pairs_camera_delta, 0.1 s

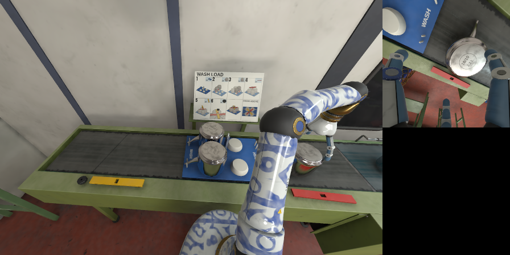R 519 72 623, 1 73 68, 100 6 -8, 142, tips 0 -86 144, 75 43 144, -74 43 144. Base. Camera 704, 0 -74 -68

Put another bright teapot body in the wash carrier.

position x=-1 y=+0 z=+0 rotation rx=+0.0 ry=+0.1 rz=-0.1 grip=-1 thumb thumb_x=+0 thumb_y=-1 thumb_z=+0 index index_x=+0 index_y=+0 index_z=+0 middle middle_x=+0 middle_y=+0 middle_z=+1 | base forward=+0 left=-20 turn_left=+0.0
